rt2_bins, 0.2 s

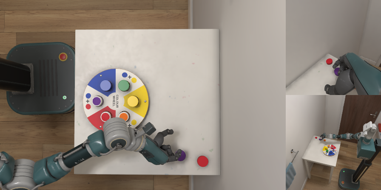R 660 -296 93, 63 24 -74, 35 -94 0, 34, tips 15 13 124, 15 80 125, 6 44 74, -10 40 66, -21 39 59. Camera 589 -172 1052, -2 3 -100, 100 -4 -3

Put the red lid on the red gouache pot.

0 155 105 127 130 126 123 165 128 128 128 128 128 128 128 128 128 128 128 128 128 128 128
